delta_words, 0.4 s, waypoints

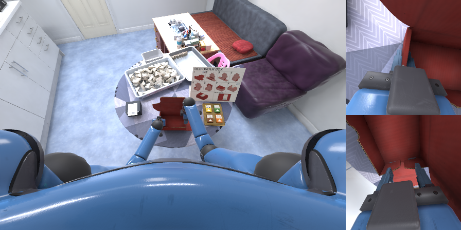R 101 819 404, 0 100 1, 3 -1 100, 62. L -105 870 416, -2 81 58, 100 3 -1, 13. Base. Head 0 62. Camera 897, 0 88 47, 100 0 0

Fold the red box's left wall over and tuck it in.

R down 6 near 1 tipnear 1 open 1 L down 11 away 1 tipaway 2 tipleft 1 close 9 B500500500
